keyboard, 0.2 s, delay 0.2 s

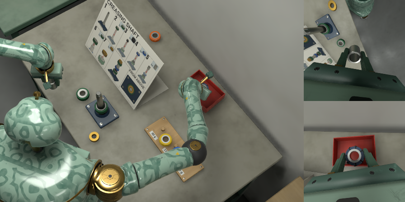R 254 1668 869, 37 81 45, 78 0 -63, 53. L -367 1512 808, 0 100 1, -100 0 3, 35. Base. Camera 1760, 2 90 43, 100 -2 0

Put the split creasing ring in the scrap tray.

R> f1 x10 L> x35
